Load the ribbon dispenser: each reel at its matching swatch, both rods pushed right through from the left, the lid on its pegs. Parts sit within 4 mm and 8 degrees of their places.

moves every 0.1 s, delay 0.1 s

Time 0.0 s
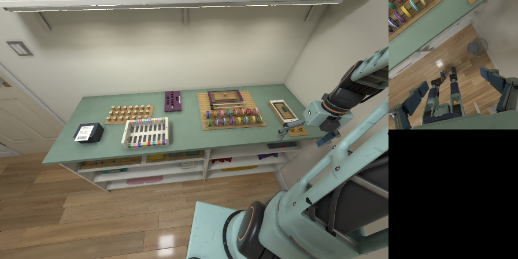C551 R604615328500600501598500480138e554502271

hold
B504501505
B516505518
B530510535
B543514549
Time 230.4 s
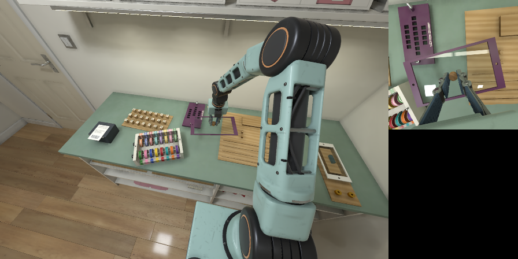C551 R523656387499598518600500502022e543526315

R450499484499496500500
R450499483500496500500e476498497
R450499483500496500500
R450500483500496501500
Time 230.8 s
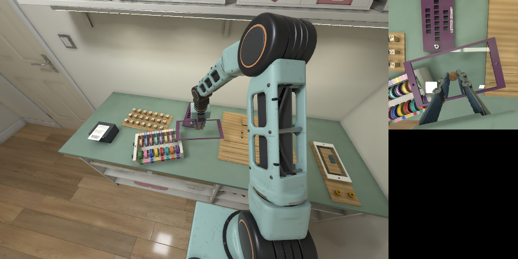C551 R501656379499598517600500508022e531525313

R449500483500496501500
R449499483500496501500
R449499483500496500500
R450500483500496500500
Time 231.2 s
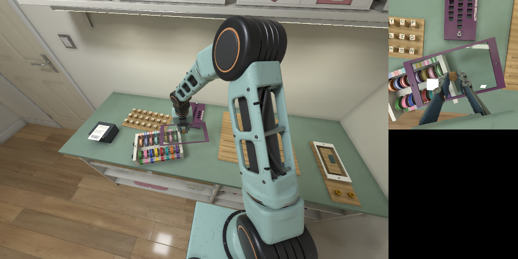C551 R478656372497598517599501513022e519525311

R450500483500497501500
R451500483500497501500
R453501485
R458503486500498500500
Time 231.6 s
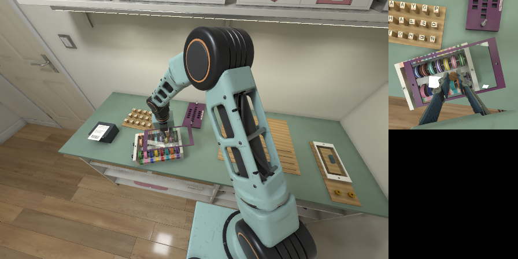C551 R456656364496598517598501517022e507528308

R468503489
R478501493
R490500497
hold
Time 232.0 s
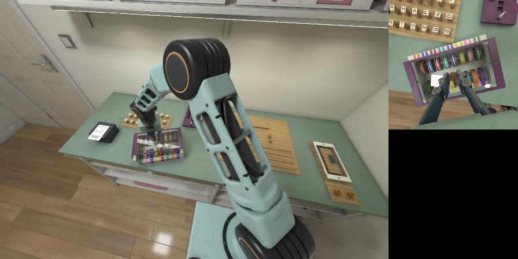C551 R446657360496599517598501519022e501531307

hold
hold
R499502500
R498504501500499499500
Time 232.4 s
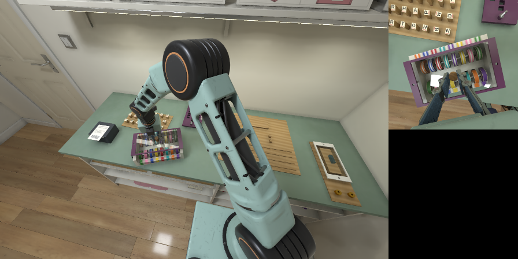C551 R446657360496599517598501519022e501531308

R499506501
R500506500
R500506500
R500505500
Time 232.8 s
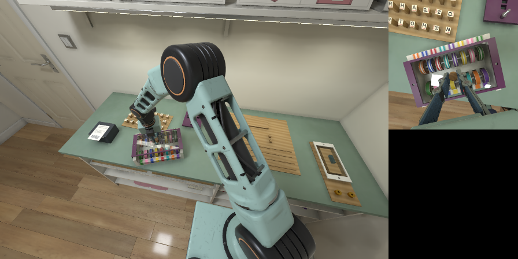C551 R446660361496599517598500519022e499533309

R500504500
R500503500
R500503500
R500503500
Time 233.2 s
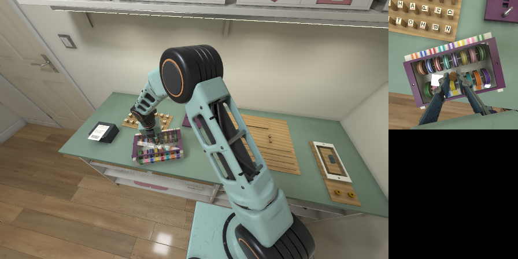C551 R446662361497599517598500519022e498534309

R500503499
R500502499
hold
R500500500
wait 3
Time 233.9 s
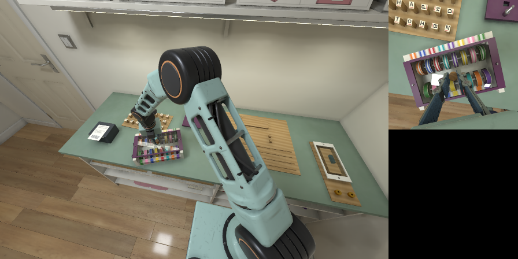C551 R446663361497599517598500519022e498535309

R500501500500500500515
hold
hold
R500500500
R500497500500500500522
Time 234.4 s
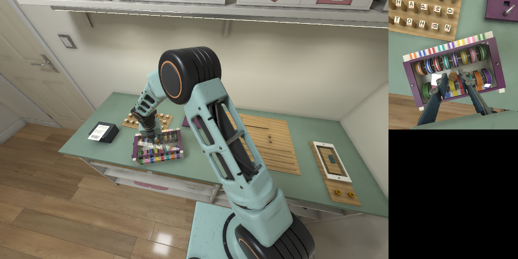C551 R446664361497599517598500519038e498535309

R500486500
R500473499e511486494
R501462496e515480489
R502457492e515476484
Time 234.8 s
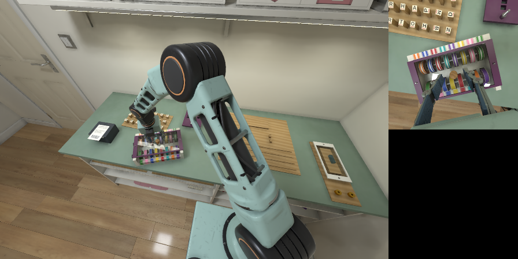C551 R446655360497598517598500519060e502529306

R503460483e514474480
R504467477e513475478
R504475477
R504484481
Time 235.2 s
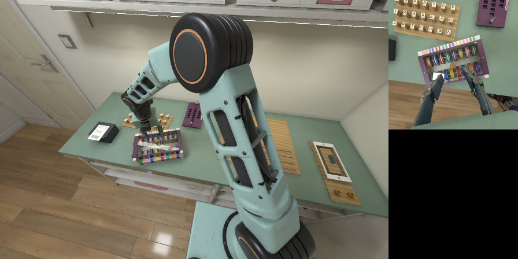C551 R447639352496598517598500519060e508518297

R502493489
hold
hold
hold
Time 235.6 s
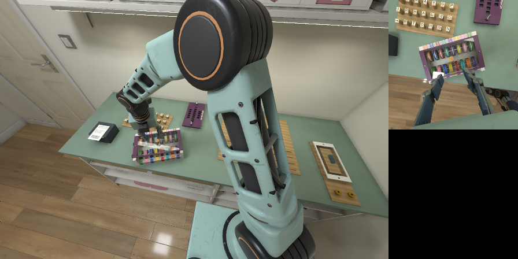C551 R448636348497598517598500519060e509517295

hold
hold
hold
hold
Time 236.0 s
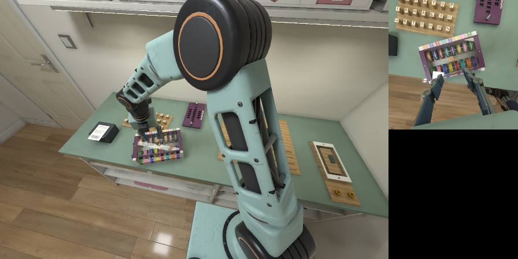C551 R448636348497599517598500519060e509517295

hold
hold
hold
hold
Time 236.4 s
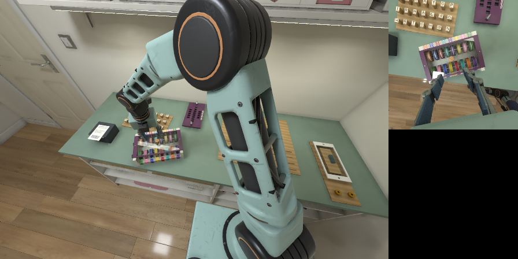C551 R448636348497599517598500519060e509517295

done
